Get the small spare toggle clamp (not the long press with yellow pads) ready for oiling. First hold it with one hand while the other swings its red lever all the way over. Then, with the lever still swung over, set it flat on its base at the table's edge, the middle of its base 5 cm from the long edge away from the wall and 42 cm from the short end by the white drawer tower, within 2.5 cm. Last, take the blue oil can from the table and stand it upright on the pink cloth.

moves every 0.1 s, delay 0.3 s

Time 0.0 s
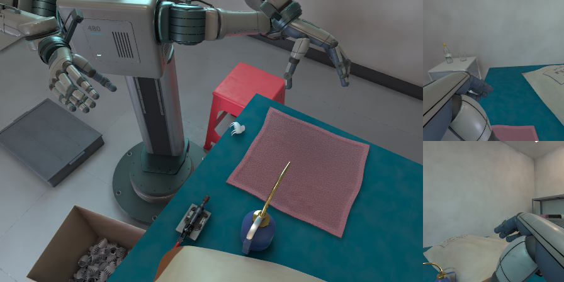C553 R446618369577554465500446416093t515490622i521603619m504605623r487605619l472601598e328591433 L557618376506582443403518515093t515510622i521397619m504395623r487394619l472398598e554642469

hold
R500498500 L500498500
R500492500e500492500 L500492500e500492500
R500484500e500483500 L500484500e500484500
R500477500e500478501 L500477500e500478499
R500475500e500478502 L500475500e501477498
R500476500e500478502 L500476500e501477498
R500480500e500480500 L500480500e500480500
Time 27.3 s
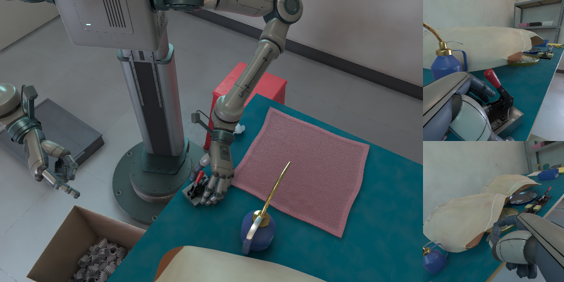C553 R434649341585553498498500400000t533578594i529610616m505529574r492526568l481529564e329592414 L493692354446574460463522590072t517496622i521409622m504408623r487409620l472408603e552629463

hold
Lt495500500
Lt494500500
hold
R500500499
R499499499 L503499501t493514500i500488497m500487500r500487500l500492496
R495498498 L506496503499500500500t493518499r500486499
R494498498 L509490506t494520498i500489497l500492496
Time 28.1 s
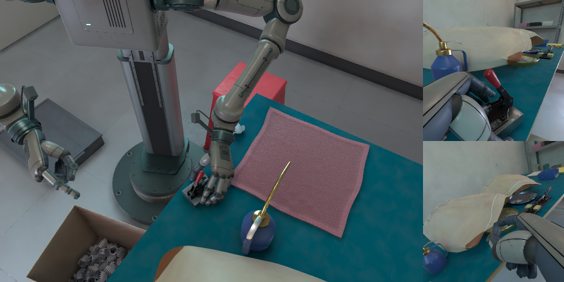C553 R434649341585553498498500400000t533578594i529610616m505529574r492526568l481529564e329592414 L493692354446574460463521590072t516496622i521409622m504408623r487409620l472408603e552629463

L512483509t495515496l500496498
L518476511500499500500t501503499
L525470513500497501500t505496501
L531471510499494503500t505494502
R500499501 L536478502499490505500
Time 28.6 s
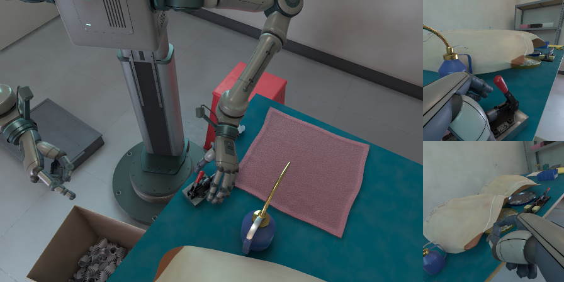C553 R432648340585553498498500400000t533578594i529610616m505529574r492526568l481529564e329591415 L498687357446574460463522590093t510517620i521397619m504396623r487395619l472399599e553622470

L540485495499487506500t501498501
L539492492500485507500
L535496490500485507500
L533497489499485507500
L532498488499485507500
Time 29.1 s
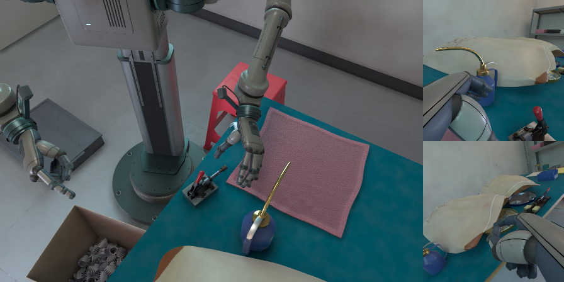C553 R432648340585553498498500400000t533578594i529610616m505529574r492526568l481529564e328591415 L517674358448569450446519582093t514511622i521396619m504396623r487395619l472399599e550614480

L528499487500485507500
L525501485500484507500
L519503483499485506500
L510506481499486506500e502520484
L500509479500487506500e503520477
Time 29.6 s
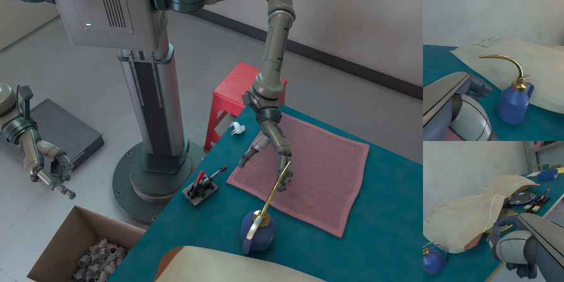C553 R432648340585553498498500400000t533578594i529610616m505529574r492526568l481529564e329591415 L534673351455562436423510563093t514510622i521396619m504396623r487395619l472399599e550619478

L494510480500490504500
L493508483500492503500
L494505489500495502500
R500500500
hold
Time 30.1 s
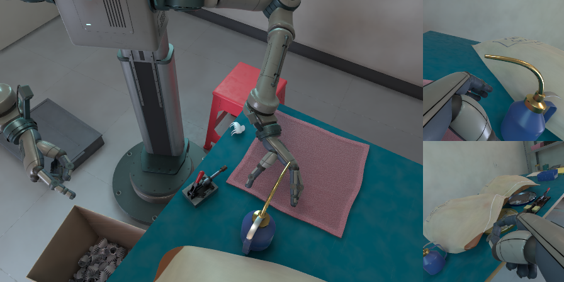C553 R432648340585553498498500400000t533578594i529610616m505529574r492526568l481529564e329591415 L537676341465558426410502544093t514510622i521396619m504396623r487395619l472399599e551627469

L500500501500500500500
hold
L498502497
L496504492
L493506486
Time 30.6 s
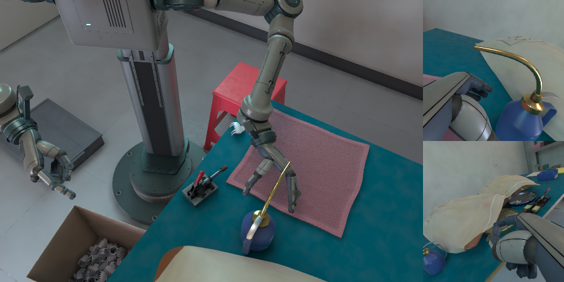C553 R432648340585553498498500400000t533578594i529610616m505529574r492526568l481529564e329591415 L536678338467557425408500540093t515510622i521396619m504396623r487395619l472399599e552628464

L490508481
L489510478
L489511477501500501500
L490510479e501494466
L493509482
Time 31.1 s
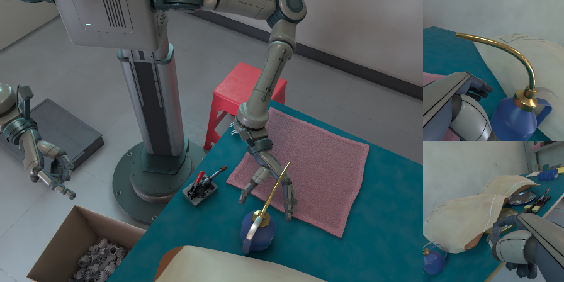C553 R432648340585553498498500400000t533578594i529610616m505529574r492526568l481529564e329591415 L533680333467557425408500540093t515510622i521396619m504396623r487395619l472399599e554627456

L494507487
L495505490
L496504493
hold
hold
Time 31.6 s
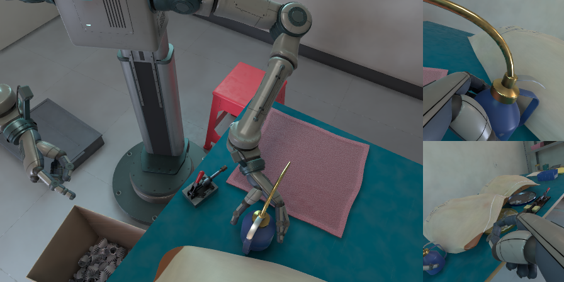C553 R432648340585553498498500400000t533578594i529610616m505529574r492526568l481529564e329591415 L529685322467557425408500540093t515510622i521396619m504396623r487395619l472399599e554628441

L499500500t500497500m500502500r501502501l500501501
Lt500495500m500504500r501506501l500503502
hold
Lt500497499m500504499r500504500l500503502
Lt500497499m500504499r500503499l500504502
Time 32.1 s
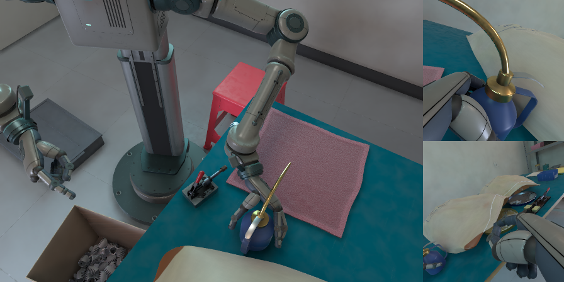C553 R432648340585553498498500400000t533578594i529610616m505529574r492526568l481529564e329591415 L528686320467557425408500540093t515509622i521396619m504396623r487396619l472399599e553631441

Lt500496500m500505500r500503499
Lt500495500m500506500r500504500l500504502
Lt500495500m500506500r500505500l500504502
Lt500495500m500505500r500506500
Lt500496500m500506500l500504502
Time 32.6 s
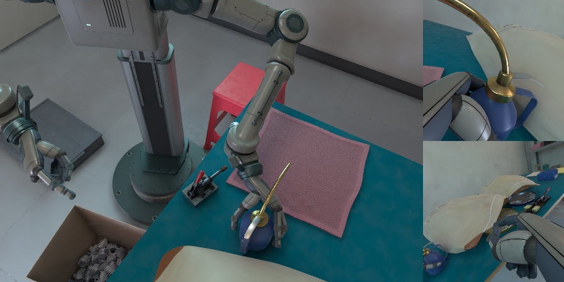C553 R432648340585553498498500400000t533578594i529610616m505529574r492526568l481529564e329591415 L528686320467557425408499540088t515503622i521396619m504403623r488403619l472405602e553631441

Lt500496500m500506500r500505500l500504502
Lt500496500m500505500r500506500l500504501
Lm501500500l500504501
Lt500493500i500504501m500502500r500498500l500497499
Lt501481499i500510503m500505500
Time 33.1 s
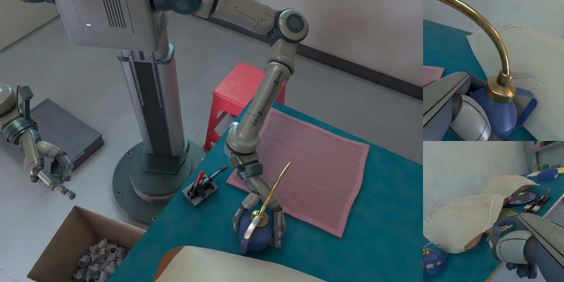C553 R432648340585553498498500400000t533578594i529610616m505529574r492526568l481529564e329591415 L528686320467557425408499540078t515497622i521396619m504411623r488409619l472410604e553631441

Lt502470497i500515504m500509500
Lt501471496i500513503m500510499r500501500
Lt501470495i499513502m500513498r500505500l500502501
hold
Lt501469495r500505500
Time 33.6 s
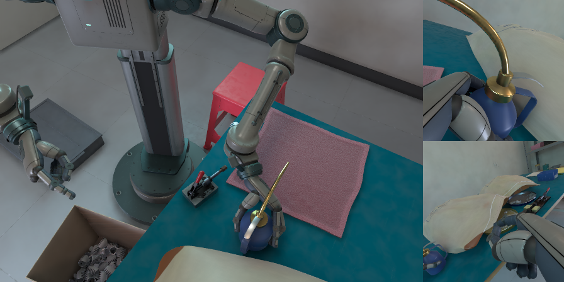C553 R432648340585553498498500400000t533578594i529610616m505529574r492526568l481529564e329591415 L528686320467557425408500540071t515493622i521402621m504412623r488409619l472409604e552631441

Li500505501r500505500
hold
L502496502
L504490504500499500500
L506483506
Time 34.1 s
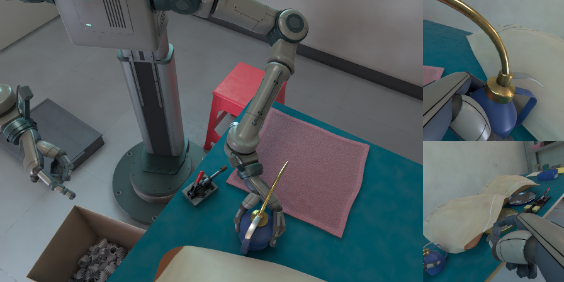C553 R432648340585553498498500400000t533578594i529610616m505529574r492526568l481529564e329591415 L528686320467557425408499540068t516493623i520407622m504413623r488411619l472411604e553631441

L507480509500498499500e508471502
L507479511e504489515
L515482520500497500500e499511536
L527483531500495500500t500469494i501507501r500504501e494519552
L534487539499494500500
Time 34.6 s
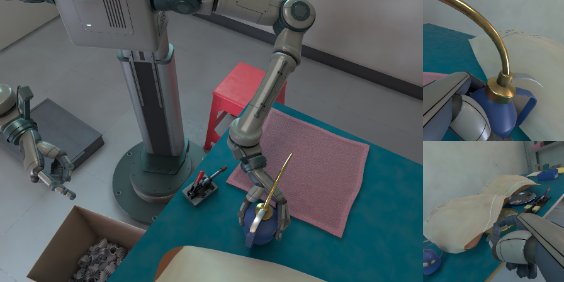C553 R432648340585553498498500400000t533578594i529610616m505529574r492526568l481529564e329591415 L530679324469558424408500538068t515493623i520406622m503413623r487410619l472411604e556621443

L535491540499494499500
L533495539500494499500
L532498539500494500500
L532500540499493500500
L531502539499494500500
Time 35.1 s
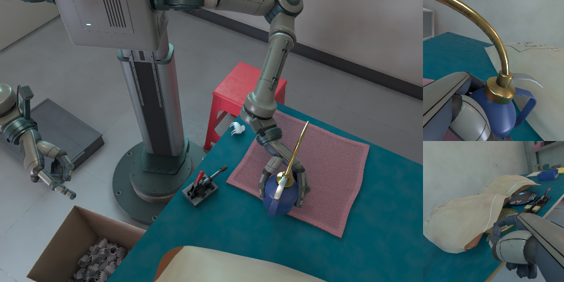C553 R432648340585553498498500400000t533578594i529610616m505529574r492526568l481529564e328591415 L546673342476558422404500530067t514492623i521407622m503412622r487409620l472411604e550628472

L528508535500495500500e488489526
L522513527500496500500e495486515
L516516519500497500500i500505501m501514499e498491507
L510516513500497500500e500495502
L504510507
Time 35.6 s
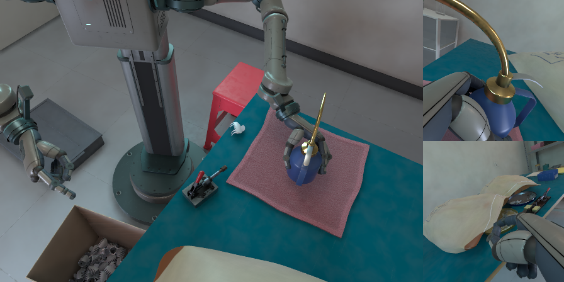C553 R432648340585553498498500400000t533578594i529610616m505529574r492526568l481529564e329591415 L563676362484557419402500519068t514492622i521407622m503412622r487409620l472411604e543624489

L501503502
L500500500501500500500
hold
L499499500
hold
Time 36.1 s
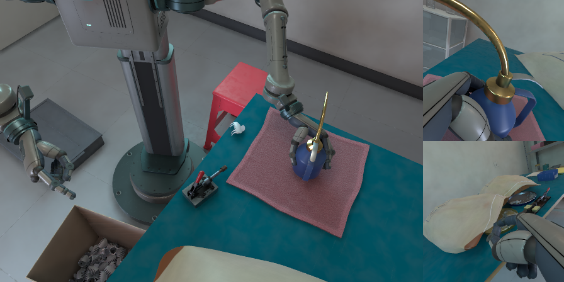C553 R432648340585553498498500400000t533578594i529610616m505529574r492526568l481529564e329591415 L567682367487557419401500516068t514492622i521406621m504412623r487409620l472411604e542623490

hold
hold
L501498501
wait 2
Lt503470494
hold
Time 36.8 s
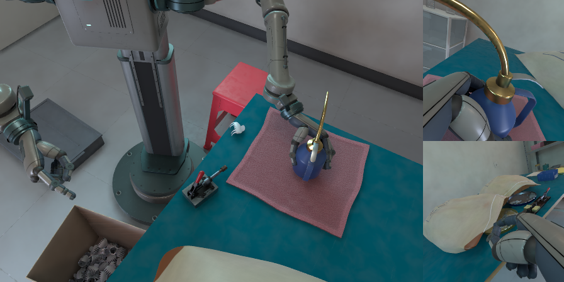C553 R432648340585553498498500400000t533578594i529610616m505529574r492526568l481529564e329591415 L567681367487557419401500516068t514492622i521406621m504412623r487409620l472411604e543623490

L499500500
L499503500e501500498
L500505500e503498496
L500506500e503499496
L500506500500500499500e502500497
L499504500e501501498
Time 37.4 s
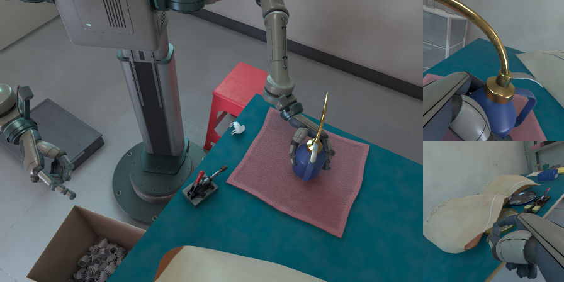C553 R432648340585553498498500400000t533578594i529610616m505529574r492526568l481529564e329591415 L567683367487557419401500516068t515492622i521406621m504412623r487410620l472411604e543623489

L499503500t500482498i500503501m500508500r500503500e501500499
Lt500497500i500501500m500501500r500501500
Lt500502500i500499500m500498500r500498500l500498499
Lt500503500i500498500m500495500r500495500l500496499
Lt500506500i500493498m500491500r500491500l500493497
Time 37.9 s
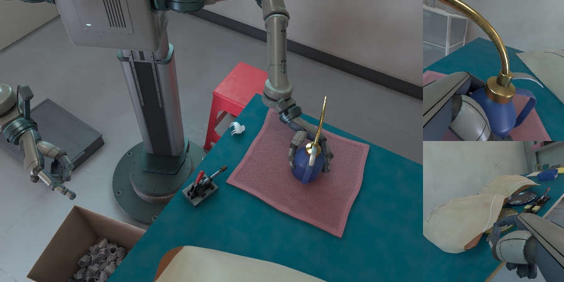C553 R432648340585553498498500400000t533578594i529610616m505529574r492526568l481529564e329591415 L567685367487557419401501516070t515493622i521404621m504412623r487410620l472411604e544623488

Lt501516499i500487496m500484500r500487500l500492496
Li501489496m500487500l500492496
Lt500509500i501494498l500494497
Lt500502500i500502501
Li500505502r500499500
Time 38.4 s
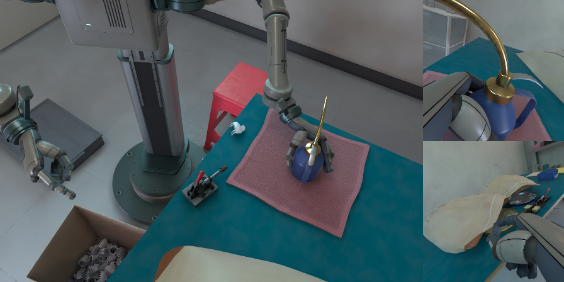C553 R432648340585553498498500400000t533578594i529610616m505529574r492526568l481529564e329591415 L567685367487558419401501516093t515509622i521393618m504397623r487396620l472402600e544623488

Lt500499500
hold
hold
L502498506500501501500e500492503
L503495512e499485507
L503492520e496479512
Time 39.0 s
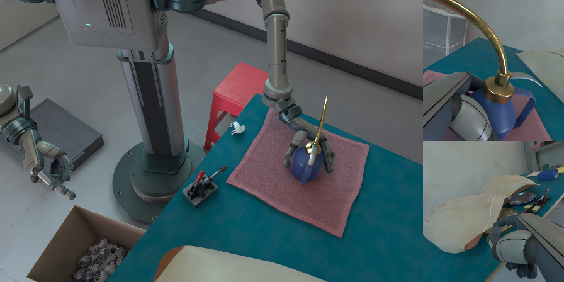C553 R432648340585553498498500400000t533578594i529610616m505529574r492526568l481529564e329591415 L567685367487558419401501516093t515510622i521396619m504395623r487394620l472399599e544623488

L504489526499500500500e493474516
L506486534e488467521
L507483540e482465524
L506484538e482465519
L505487531500500500500e491459505
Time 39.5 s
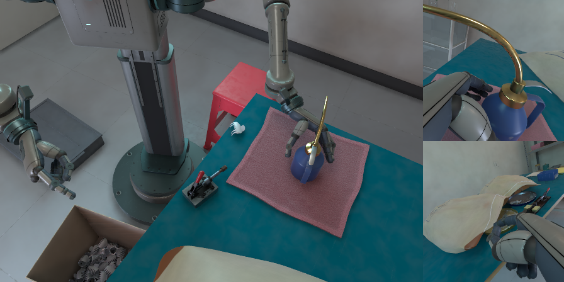C553 R432648340585553498498500400000t533578594i529610616m505529574r492526568l481529564e329591415 L568682375486557419401500517093t515510622i521396619m504395623r487394620l472399599e542614493

L504491522e498460495
L503493515e500468492
L501497508e500484495
Le500496499
hold
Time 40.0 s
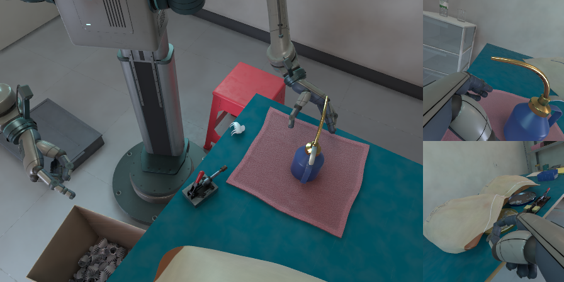C553 R432648340585553498498500400000t533578594i529610616m505529574r492526568l481529564e329591415 L571674393486557419401500517093t515510622i521396619m504395623r487394620l472399599e536592499

hold
hold
hold
hold
L501500499
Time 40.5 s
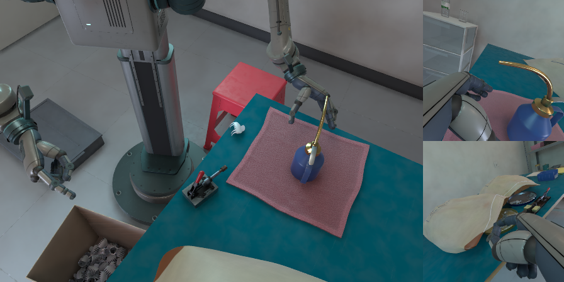C553 R432648340585553498498500400000t533578594i529610616m505529574r492526568l481529564e329591415 L572674395486557419401500517093t515510622i521396619m504395623r487394620l472399599e536588498

hold
hold
hold
hold
hold
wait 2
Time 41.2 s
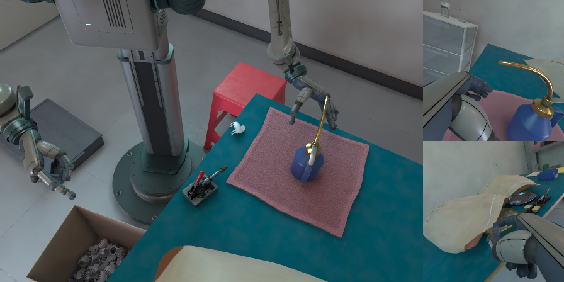C553 R432648340585553498498500400000t533578594i529610616m505529574r492526568l481529564e329591415 L572674395486557419401500517093t515510622i521396619m504395623r487394620l472399599e536588497

hold
hold
hold
hold
hold
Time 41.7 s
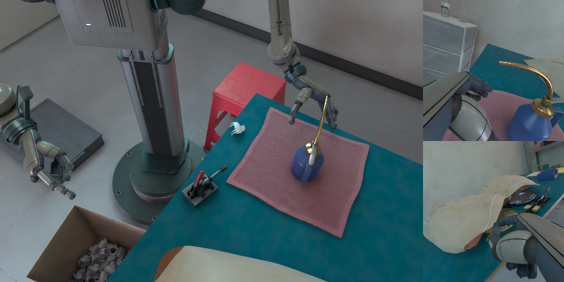C553 R432648340585553498498500400000t533578594i529610616m505529574r492526568l481529564e329591415 L572674395486557419401500517093t515510622i521396619m504395623r487394620l472399599e536588497

done
